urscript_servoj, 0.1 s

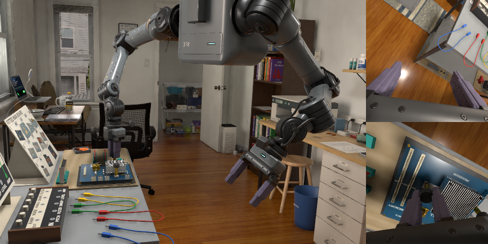R joints 15 81 -72 113 -38 -28 93, 207 -417 88, 1 0 -100, -23 97 0, 23. L joints -53 3 38 129 -62 -23 -137, 192 331 171, 53 -28 -80, -8 -96 28, 94. Torso joints 612. Camera 858 932 517, -60 -78 -18, -80 60 3
servoj([0.2657, 1.4135, -1.2565, 1.9793, -0.6563, -0.4859, 1.6249]) # right
rq_move(192) # right
servoj([-0.9336, 0.0598, 0.6677, 2.2439, -1.0790, -0.3967, -2.3980]) # left
rq_move(0) # left
set_torso([0.612])

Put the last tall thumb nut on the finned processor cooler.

servoj([0.2340, 1.4128, -1.2219, 1.9780, -0.6625, -0.4804, 2.0931]) # right
rq_move(255) # right
